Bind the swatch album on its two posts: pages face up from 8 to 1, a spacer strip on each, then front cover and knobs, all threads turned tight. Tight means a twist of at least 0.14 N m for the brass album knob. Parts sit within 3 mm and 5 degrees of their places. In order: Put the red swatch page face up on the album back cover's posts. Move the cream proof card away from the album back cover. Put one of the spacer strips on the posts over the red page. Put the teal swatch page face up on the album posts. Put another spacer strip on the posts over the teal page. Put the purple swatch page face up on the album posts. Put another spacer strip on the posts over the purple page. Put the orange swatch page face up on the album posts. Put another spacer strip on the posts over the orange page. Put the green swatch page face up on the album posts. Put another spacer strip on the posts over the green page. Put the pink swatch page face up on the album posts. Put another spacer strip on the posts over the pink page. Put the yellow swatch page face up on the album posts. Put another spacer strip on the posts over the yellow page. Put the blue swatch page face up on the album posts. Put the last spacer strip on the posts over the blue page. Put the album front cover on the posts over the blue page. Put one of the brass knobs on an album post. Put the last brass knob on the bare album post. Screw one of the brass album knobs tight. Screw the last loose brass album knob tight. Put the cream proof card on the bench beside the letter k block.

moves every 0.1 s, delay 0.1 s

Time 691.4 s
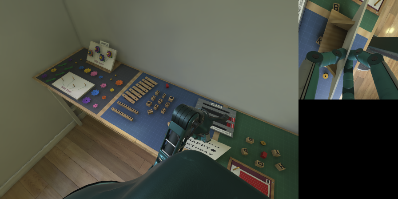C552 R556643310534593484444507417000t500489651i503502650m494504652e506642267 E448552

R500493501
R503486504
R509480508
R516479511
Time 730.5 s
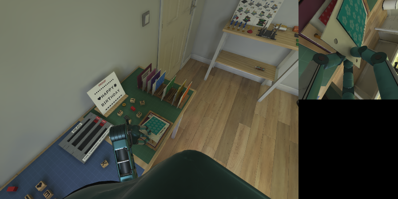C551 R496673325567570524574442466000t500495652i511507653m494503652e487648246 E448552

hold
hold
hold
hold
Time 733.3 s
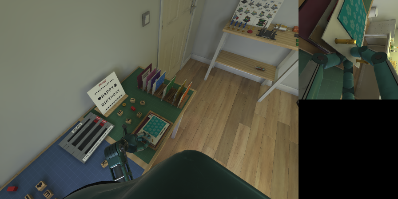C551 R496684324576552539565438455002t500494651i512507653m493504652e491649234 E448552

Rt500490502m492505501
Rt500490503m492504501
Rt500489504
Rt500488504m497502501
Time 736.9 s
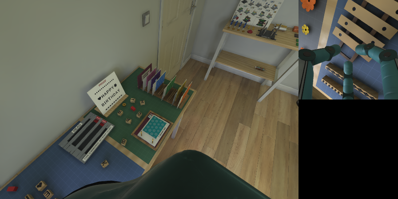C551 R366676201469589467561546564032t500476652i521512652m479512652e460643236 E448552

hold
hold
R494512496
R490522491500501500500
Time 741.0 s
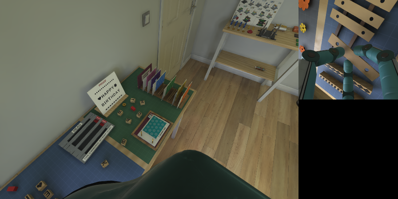C551 R374674210465587465566549556021t500484651i518510652m483510652e468646238 E448552

R543492556497511498500
R543494556498512497500
R544495555499512497500
R545496555499513497500
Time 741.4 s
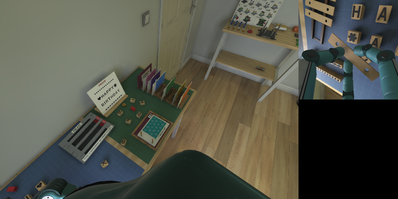C551 R391671233462587467576549542021t500484651i518510652m483510652e485649239 E448552

R546496554500514497500
R547496554501514497500
R548496553501515497500
R548496552501516497500
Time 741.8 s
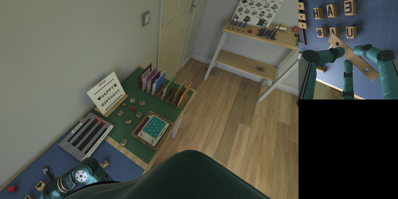C552 R410669256459588475584547526021t500484651i518510652m483510652e494648234 E448552

R549496551502516497500
R550496550502516497500
R552497549502516497500
R553497548503517498500
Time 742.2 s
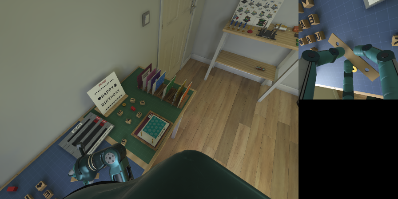C551 R431667277457589486589544506021t500484651i518510652m483510652e493648229 E448552

R554496547504517498500
R555496545503517498500
R556496544503517499500
R557497543504517499500
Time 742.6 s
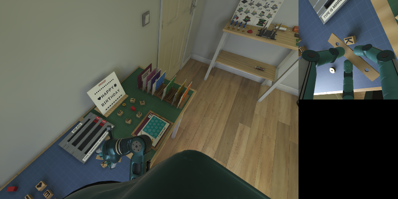C551 R454665297456590500589543486021t500484651i518510652m483510652e489649234 E448552

R558498542504517499500
R560500541503518500500
R561504539503519501500
R558508535504520501500
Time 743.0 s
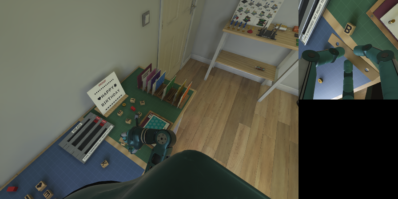C552 R478665314457589515583545466021t500484651i518510652m483510652e492649243 E448552

R543511525503516501500
R526511515502511501500
R511507507
hold
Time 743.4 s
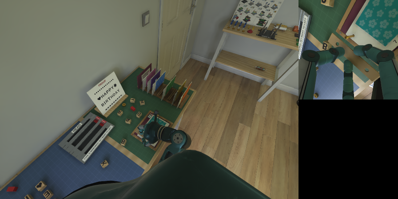C552 R493669324459588526573548452021t500484651i518510652m483510652e496648247 E448552

R500500501500501499500
hold
R500500500
R501501501500499500500
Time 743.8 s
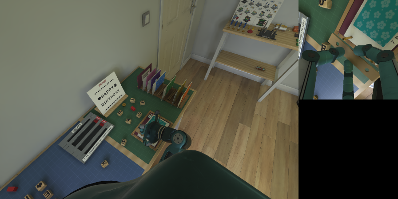C552 R493669324460588526573548452021t500484651i518510652m483510652e496648247 E448552

R502504505500498500500
R504507508500497500500
R503507507500497500500
R502506503
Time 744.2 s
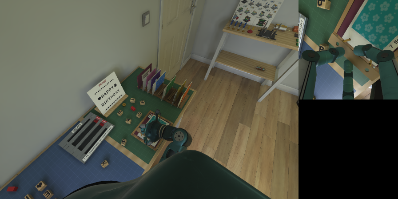C551 R494671326459588525575548454021t500484651i518510652m483510652e497648249 E448552

R500505500
R500505499
R500506500
R500507500
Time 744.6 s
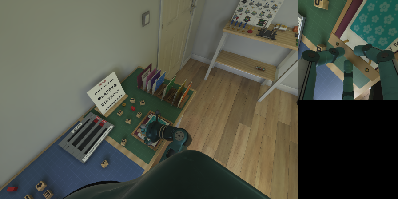C551 R495673326459588525575548454021t500484651i518510652m483510652e497647250 E448552

R500505500
hold
hold
hold
R500501501499500500500
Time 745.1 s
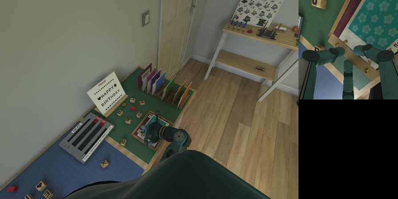C552 R495675326459588525575548454021t500484651i518510652m483510652e497648250 E448552

R500504501497499499500
R500510501
R500515501
R500517500
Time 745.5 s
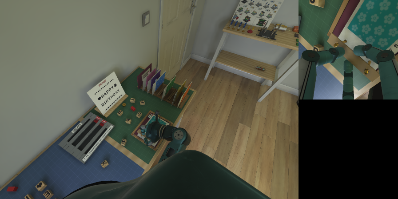C551 R495677327460589522576546454021t500484651i517510652m483510652e497647251 E448552

R500513500
R500507500t500498500i497498498m503498498
Rt500495501i501500500m500500499
Rt500494502i502501501m497501500
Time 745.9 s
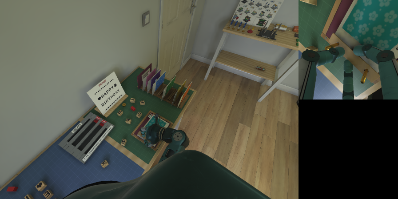C552 R495682327460589522576546454021t500483651i517510652m483510652e497648250 E448552

R500500500i503501500
Rt500497501i502501500m498501500
Rt500497500i503502500m498501500
R501500499t500496500m497502500
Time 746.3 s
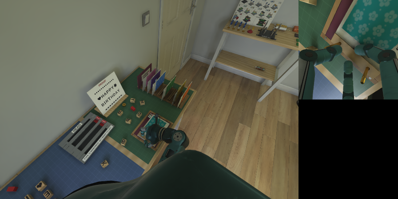C552 R495682327460589522576546454029t500478653i520511652m480511652e497648250 E448552

R502500499t500495500m498501500
R503498499
R503495498t500499500
R504487498t500501500
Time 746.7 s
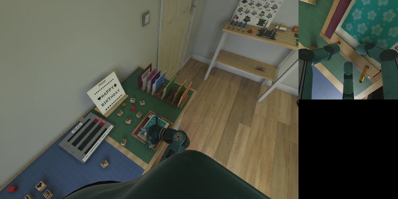C552 R495682326460589522576546454035t500473652i522513653m478513652e497647250 E448552

R505480497t500503500i498499500m502499500
R505473498t500502499i497498499m503498499
R503469501501501500500t500504499i494497498m506497498
R496465515509509503500t500504500i496498500m503498500
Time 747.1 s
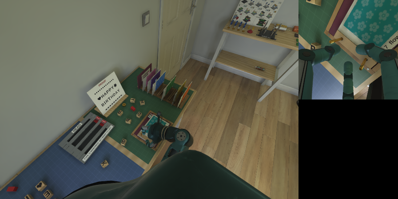C551 R497674325460589522576546454032t500475652i521512652m479512652e498647251 E448552

R488465530518517505500i497498501m503498501
R483479541522521505500t500503501i498499501
R483495546522522504500t500501500i499499500m501500500
R484507546520522503500t500505498i494497497m506497497
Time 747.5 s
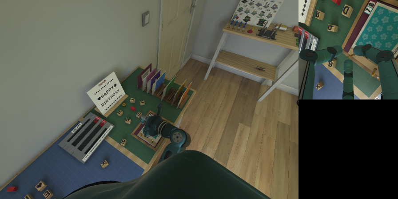C552 R493661337462580547564559451024t500479652i517510653m483510653e495648247 E448552

R486511543517521501500t500501499i499499499m502499499
R488511540515521499500t500504499i495497498m505497498
R489510538513521498500
R488509534511522498500
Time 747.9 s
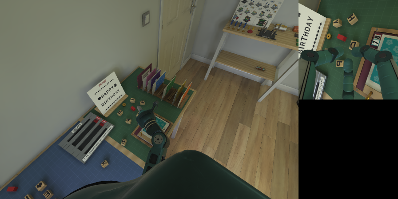C552 R488664356479564574547573451017t500482651i514508651m486508651e491649241 E448552

R488507531509521497500t500498501i504502502m496502502
R488505527506520496500
R489503524504518496500
R488499522503518496500
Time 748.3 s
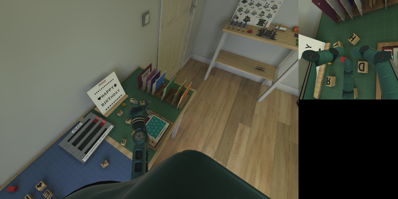C551 R484666370505554584535578448017t500482652i514508652m486508652e489648246 E448552

R488498521502519495500
R489498516501516496500
R493497510501510497500
R497499504500505499500
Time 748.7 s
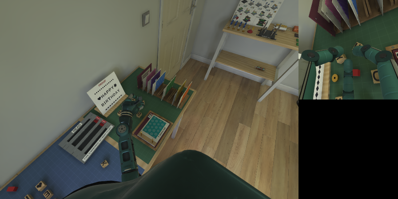C552 R479666378529550582526578443020t500481652i516509652m484509652e484646257 E448552

hold
hold
hold
hold
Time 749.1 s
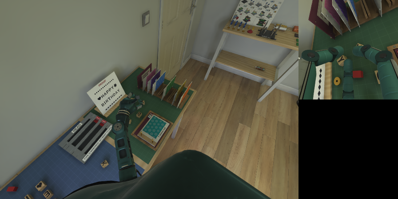C551 R479665379533550580524578442020t500481652i516509652m484509652e483646259 E448552

B504500496
B517500485
B533499471
R498502503 B546498460
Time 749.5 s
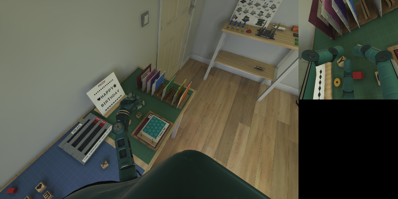C551 R478665379533550580524578442020t500481652i516509652m484509652e482646260 E448552

B550498456
R498502503 B547498460
B535499471
B517500486
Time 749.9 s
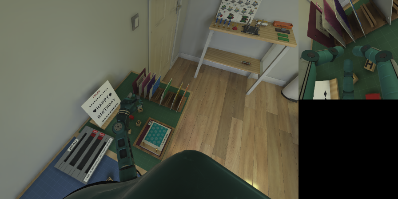C552 R480666378533550580524578442020t500481652i516509652m484509652e485646258 E448552

R504497495
hold
hold
R498500501
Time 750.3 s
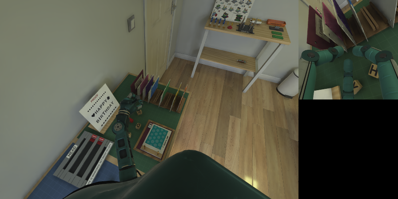C551 R479665379533550580524578442020t500481652i516509652m484509652e483646259 E448552

hold
hold
hold
hold
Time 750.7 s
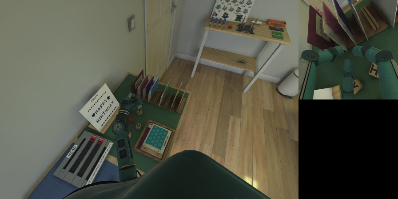C552 R479665378533550580524578442020t500481652i516509652m484509652e484646258 E448552

R507508513
R512516525
R510514521
R504506508
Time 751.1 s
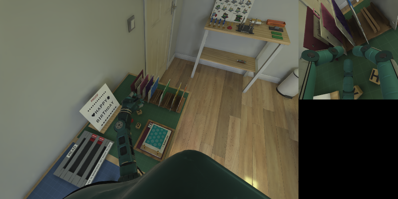C551 R481668384533550580524578442020t500481652i516509652m484509652e483644264 E448552

hold
hold
hold
hold
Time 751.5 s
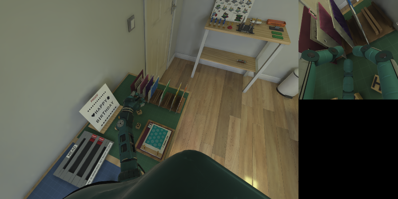C551 R482670386533550580524578442020t500481652i516509652m484509652e483644266 E448552

R506508513
R511515524
R512515526
R508512520t500502500i498499500m502499500
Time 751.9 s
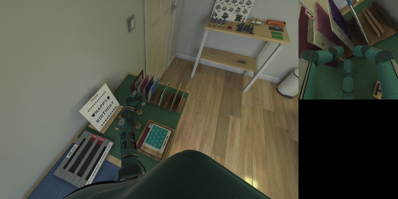C551 R485673390533550580524578442020t500481652i516509652m484509652e483642271 E448552

R505508513t500504500i496498500m504498500
R503505507
Rt500504500i496498500m504498500
Rt500504500i496498500m504498500
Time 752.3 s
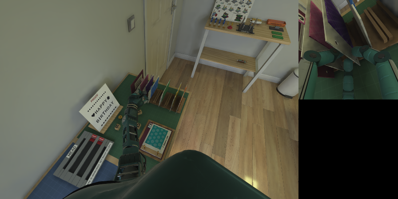C552 R487676397533550580524578442014t500485652i513508652m487508652e482638279 E448552

Rt500504500i496498500m504498500
Rt500504500i496497500m504497500
Rt500504500i495497500m505497500
Rt500504500i500500499m501500499
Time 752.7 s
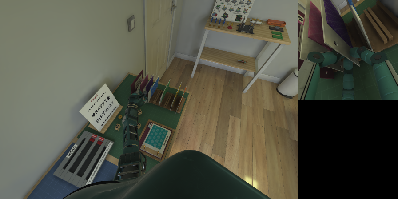C552 R487677397533550580524578442006t500489652i510506653m490506653e482638279 E448552

R499499500t500505500i500500499m500500499
R498495497t500501499i496498498m503498498
R497489493t500511493i480488488m518490489
R493482483t500522485i466481474m531482476
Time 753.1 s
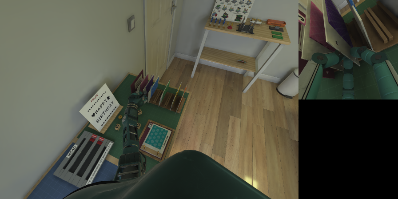C552 R487676396533550580524578442004t500492653i511506653m491505652e482638278 E448552

R488476473501499499500t500530477i460477461m537479464
R486470458505497493500
R488465448509495487500
R488463444511494484500
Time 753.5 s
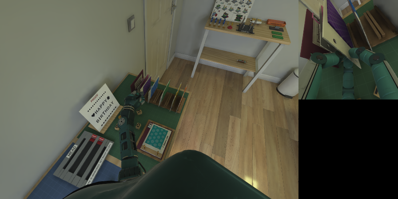C552 R483666385533547582528578444000t500494651i508505652m495503651e483644264 E448552

R485462445510492483500
R482462449509490483500
R479462453508489482500
R476464461506488481500
